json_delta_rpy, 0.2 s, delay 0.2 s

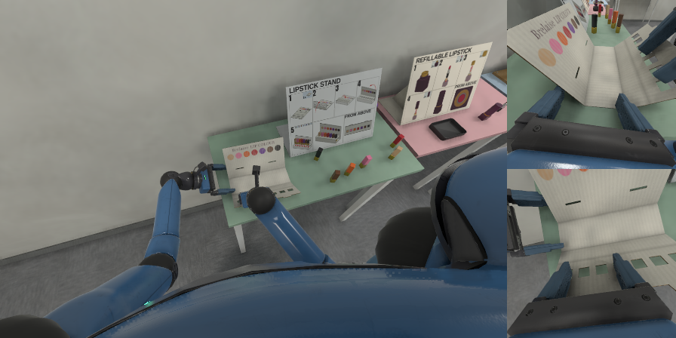R 411 -93 65, 48 -1 -88, -1 -100 0, 76. L 522 -20 27, 6 -90 -43, -99 0 -15, 94. Base. Camera 94 -16 797, 50 -13 -86, -24 -97 0

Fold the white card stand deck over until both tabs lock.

{"right": {"grip": 0.95}}
